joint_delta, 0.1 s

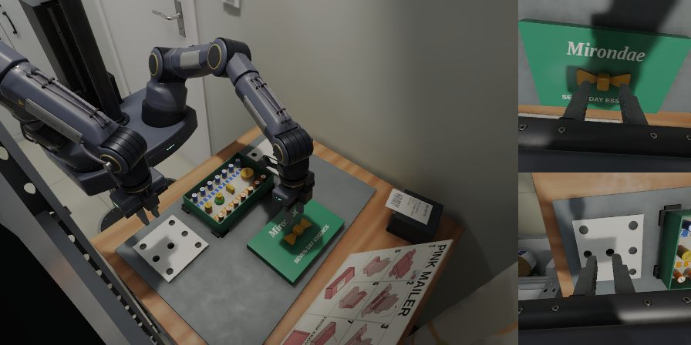R joints -9 23 -2 104 -23 58 20, 441 -195 137, 0 0 -100, 0 100 0, 19. L joints -14 68 4 39 -27 71 20, 691 66 97, 16 0 -99, 3 100 0, 37. Torso joints 475. Base. Camera 902 -371 784, -41 53 -75, 77 64 3

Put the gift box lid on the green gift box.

L502531497455495488486500 B500500500
